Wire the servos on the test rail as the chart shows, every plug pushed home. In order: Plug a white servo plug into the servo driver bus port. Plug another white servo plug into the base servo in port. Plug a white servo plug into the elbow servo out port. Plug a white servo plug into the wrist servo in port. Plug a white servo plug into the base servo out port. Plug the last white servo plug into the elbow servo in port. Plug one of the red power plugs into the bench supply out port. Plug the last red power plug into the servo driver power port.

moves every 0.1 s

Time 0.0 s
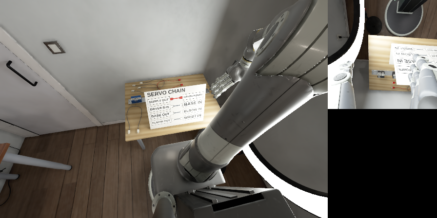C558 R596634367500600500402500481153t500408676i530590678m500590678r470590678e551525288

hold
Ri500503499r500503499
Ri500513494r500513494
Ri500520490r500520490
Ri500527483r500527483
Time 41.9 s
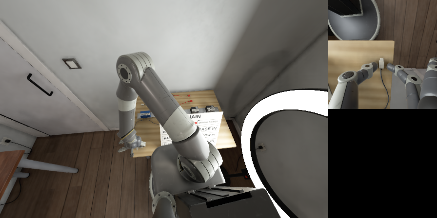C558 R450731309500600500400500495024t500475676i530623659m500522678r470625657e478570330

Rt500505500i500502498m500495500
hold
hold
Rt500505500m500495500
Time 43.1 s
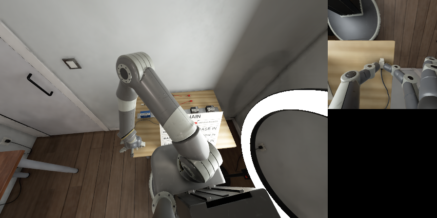C558 R450731309500600500400500495008t500481675i530613667m500513677r470616664e478569330

Ri500494504r500492506
R499500500i500498501r500492505
R499498500r500492505
R500494501i500503498r500492505
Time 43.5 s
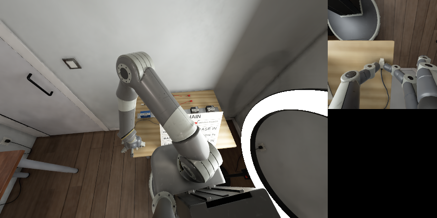C558 R450730309500600500400500495008t500482675i530604673m500513677r470607670e478569330

R500490501r500492505
R500491500i500504497r500493504
hold
R500499500
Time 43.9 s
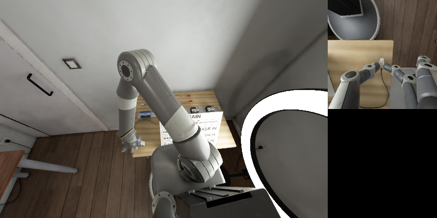C558 R450728309500600500400500495008t500482675i530603674m500513677r470599675e480566330

Rr500498501
hold
R500498501500501500500t500518493m500475488
R501494502500503500500t500519492m500473487r500499500
R503489505500507500500
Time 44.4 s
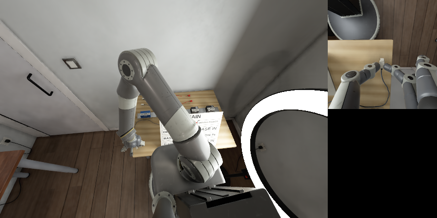C558 R450726309500600500400500497008t500482675i530602674m500513677r470597676e481565330

R506485509501512500500m500473486r500498500
R509484515501519499500
R512485520500525499500
R514488525500528499500
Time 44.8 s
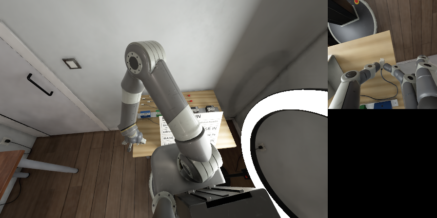C558 R454719316501600501403500525007t500482675i530602674m500513677r470595676e489559330

R517491529501531499500
R518492530501533499500e523493508
R519493529500533499500e523495509
R519495529500533499500e521496507
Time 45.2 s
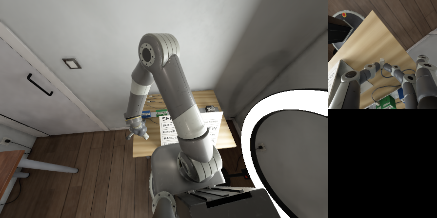C558 R462716329503600501427501569007t500482675i530602674m500513677r470595676e499556333

R519496528501533499500e520497506
R520496527501533498500e519497506
R521495527500532498500
R522496526500532499500
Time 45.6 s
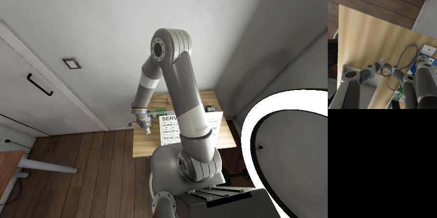C558 R470714341505600499471502596007t500482675i530602674m500513677r470595676e508555336

R523496525500533499500
R524496523500533499500
R526497521500532499500
R528497519500532500500
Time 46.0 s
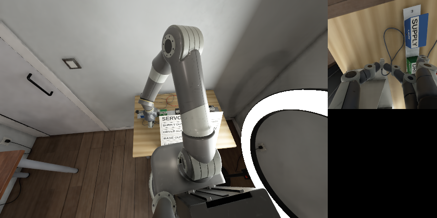C558 R481712352505600496522502597007t500482675i530602674m500513677r470595676e516553338

R529497517500533500500
R532498515500533500500
R534498513500532500500e524496500
R537500511501532500500e524496500
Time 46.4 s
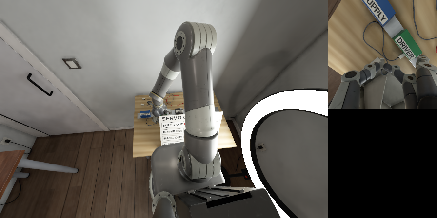C558 R495711358503600494567503574007t500482675i530602674m500513677r470595676e526551338

R541502509501533501500e521497499
R543506508501532501500e521499500
R544510508502529501500e521503503
R544515508502525501500e521508507
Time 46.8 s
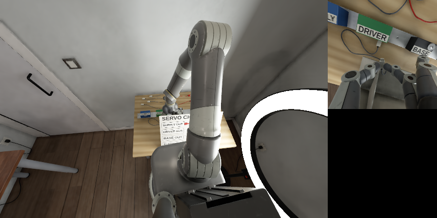C558 R514714363498600496594503533007t500482675i530602674m500513677r470595676e535551339

R542519509502520501500
R535520509502515501500
R526519509501509501500
R517515509501504501500
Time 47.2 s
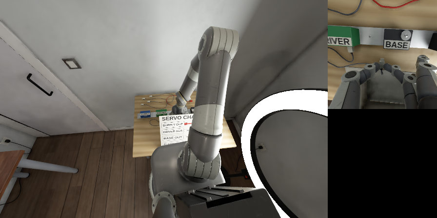C558 R528721366496600498599504510007t500482675i530602674m500513677r470595676e545558344

R509510508501500501500
R503506505
R500502502500500500500
hold
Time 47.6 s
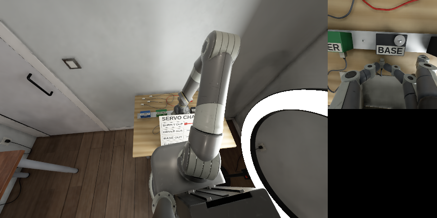C558 R532725369494600499599506509007t500482675i530602674m500513677r470595676e548561345

hold
hold
R500500500
hold
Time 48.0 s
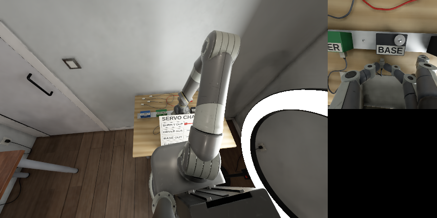C558 R532725369494600499599506509007t500482675i530602674m500513677r470595676e548561345

hold
hold
hold
R500501504
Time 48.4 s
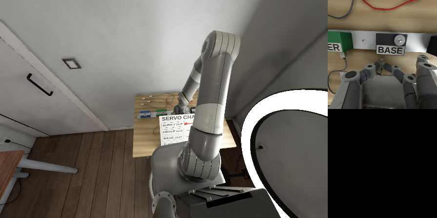C558 R532725369494600499599506509007t500482675i530602674m500513677r470595676e548561346

R500502508
R500502509
R500501509
R500500505
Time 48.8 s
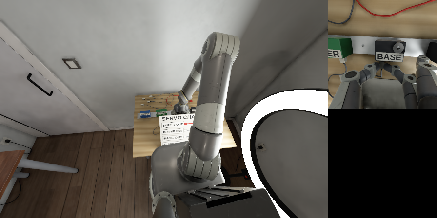C558 R532726373494600498599506509007t500482675i530602674m500513677r470595676e549563347

hold
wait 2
R500500500499500500500
hold
hold
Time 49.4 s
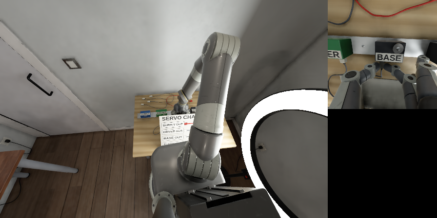C558 R532726373494600498599506509007t500482675i530602674m500513677r470595676e549563347

hold
R500500500
R500500501
R500500503500500503500
R501500505500500505500
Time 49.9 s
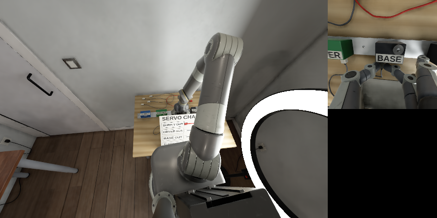C558 R532726374492600498599508509007t500482675i530602674m500513677r470595676e552564347

R501500505500500504500
R500500504500500501500
R498500504501500495500
R497500505501500490500
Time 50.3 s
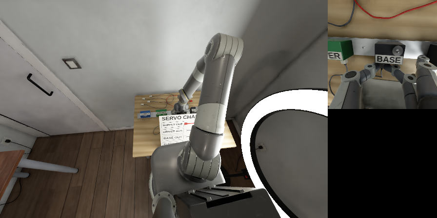C558 R531726374494600497599506509007t500482675i530602674m500513677r470595676e552564347

R498500507501500494500
R499500508501500500500
R501500509501500503500
R500500509501500503500
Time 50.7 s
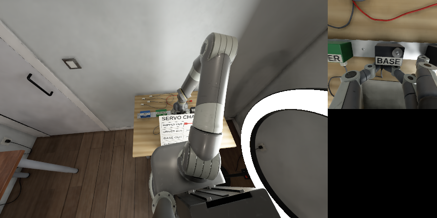C558 R531726376495600497599505509007t500482675i530602674m500513677r470595676e548564348

hold
R500500506
hold
hold
R500500503
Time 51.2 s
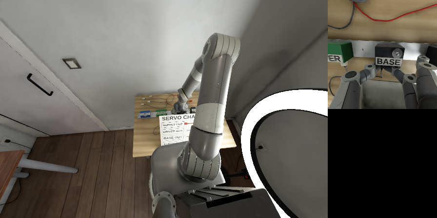C558 R532726376494600497599506509007t500482675i530602674m500513677r470595676e550564348

R500501500
R500501498
R500500497
hold
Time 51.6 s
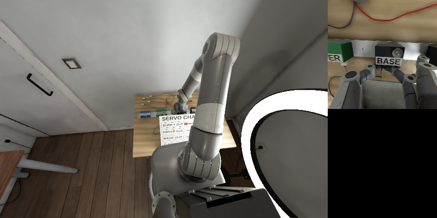C558 R532726375494600499599506509007t500482675i530602674m500513677r470595676e549563347

hold
R500500499t500510496i500503498m500486494
R500500500t500501500i500501500m500499500
R499500500t500498500m500501500
R499499500t500497500i500501499m500502500
R499496499t500497500m500502500
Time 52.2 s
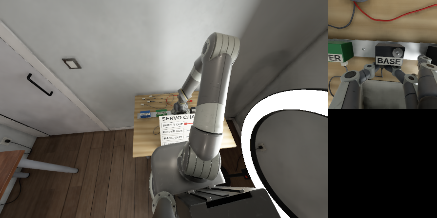C558 R531726375494600498599506509012t500481676i530602674m500515678r470595676e549563347

R498491499t500497500m500503500r500502499
R498485498t500499500i500505497m500503500r500505498e505489491
R498482498i500510494r500512494
R498485499i500515490m500502500r500516491
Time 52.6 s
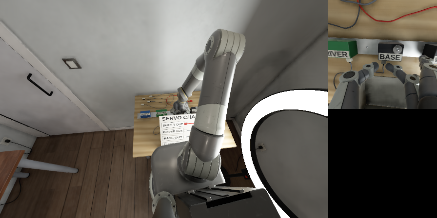C558 R531721375494600498599506509017t500478676i530604673m500519678r470599674e550559343

R496488502500502500500t500497500i500515489m500503500r500516490
R491488505499505500500i500511491m500503500r500515490
R485487508499508500500i500506495r500512491
R476489514500512499500i500505496
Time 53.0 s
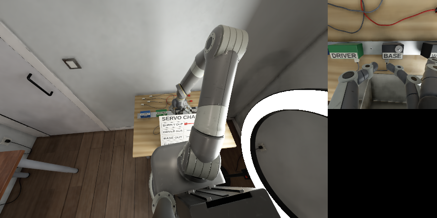C558 R528715376494600498600506503022t500476676i530619662m500522678r470619662e548555341

R468492519500515499500i500505496r500503497
R461496524500518499500r500503497
R457499527500521498500
R455501529500521498500i500502498r500504496
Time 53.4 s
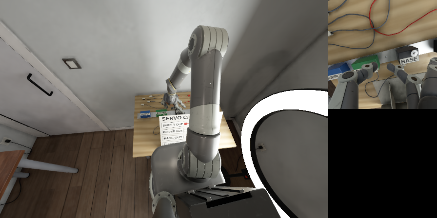C558 R510712387496600499596503473024t500475676i530623659m500522678r470622660e532557343

R455503529501521499500e464515509
R456505529501521499500e466518509
R457506529500521499500
R455507530500521499500r500505496
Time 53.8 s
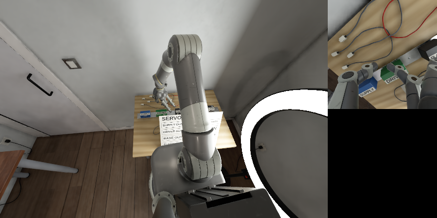C558 R490714400498600500582502443024t500475676i530623659m500522678r470622660e516565347

R456508529500520499500
R460508527500519499500r500503498
R465509524501518499500
R472512518501514500500
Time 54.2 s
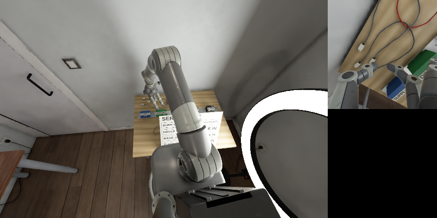C558 R472718412500600499561499421024t500475676i530623659m500522678r470626656e501578350

R480514512501510500500
R490512508501506500500
R495509504e491509500
hold
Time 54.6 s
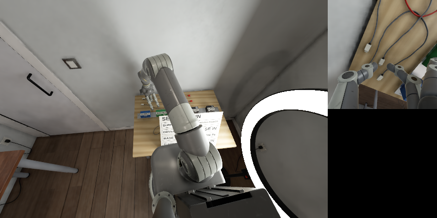C558 R466723416500600499552499415024t500475676i530623659m500522678r470624657e495586351

R500501500501500500500
hold
hold
R500501499500498500500t500499500m500502500
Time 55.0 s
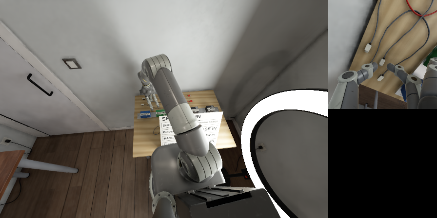C558 R466724416500600500552500415024t500475676i530623659m500522678r470624657e495586351

R500503499500496500500
R499506499500493500500m500501500
R499509499500492500500t500499500
R499511499500494500500
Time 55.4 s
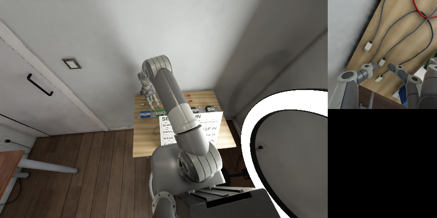C558 R466726415500600500560500420026t500474676i530623659m500524678r470624657e495587352

R500511500
R500510500
R500508500
R500504500
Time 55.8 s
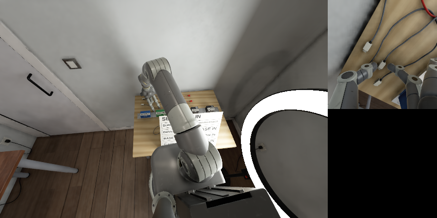C558 R465731415500600500562500422027t500474676i530623659m500524678r470624657e495591353

hold
Rt500504500i500502498m500496500
Rt500505500m500495500
Rm500495500
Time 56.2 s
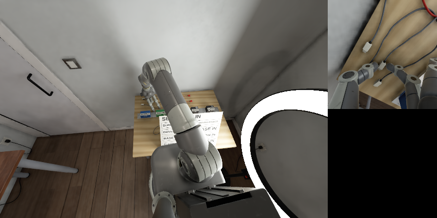C558 R466731415500600500562500422020t500477676i530622659m500520678r470624657e495591353

Rt500505500m500495500
Rt500505500m500495500
Rm500495500
Rt500502499m500496498
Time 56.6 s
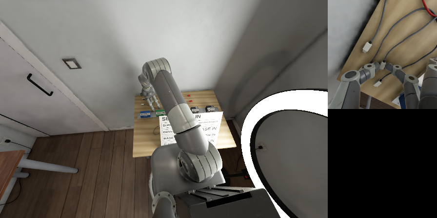C558 R466731415500600500562500421013t500481676i530622659m500517679r470624657e495591353

Rt500506497i500499500m500489495r500497502
Rt500511495i500496504m500482492r500493506
Rt500512495i500493506m500482492r500491507
Rt500512495i500493505r500493506
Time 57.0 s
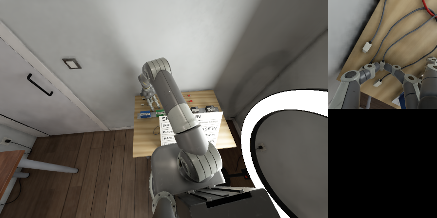C558 R466731415500600500562500421009t500482675i530616664m500514677r470613667e495591353

Ri500493505r500495504
Ri500493505r500497502
Ri500493505
Rt500509497i500496503m500487495
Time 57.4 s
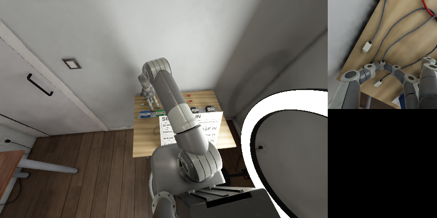C558 R466731415500600500562500422009t500482675i530608671m500514677r470609669e495591353

Rt500503499i500501499m500496499r500501500
Rt500499500i500504497m500501500
Rt500498500i500505496m500502500r500501499
Rt500497500i500505496m500503500
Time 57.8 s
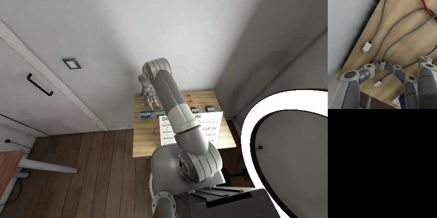C558 R466731415500600500562500422012t500480675i530607671m500516677r470609670e495591353

Rt500496500m500503500
hold
Ri500508494m500503500r500510493
Ri500517487m500503500r500509493
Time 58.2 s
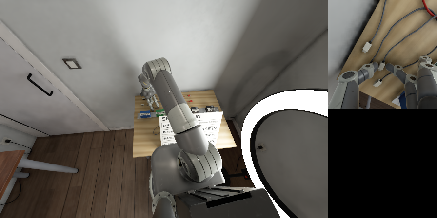C558 R466731415500600500562500422019t500477675i530607671m500519677r470610669e495591353

Rt500499500m500503500r500514489
Ri500511491m500502501r500511491
Rr500509492
Rt500499500
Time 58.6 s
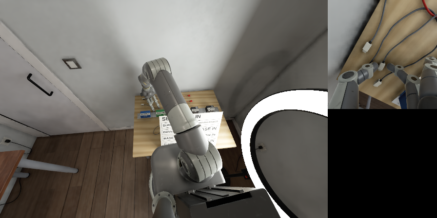C558 R466731415500600500562500422023t500476675i530616665m500522678r470622659e495591353

R500500500500503500500i500505496m500501500
R501500501500507500500r500502499
R501501501500509500500
R501501501500509500500i500505496
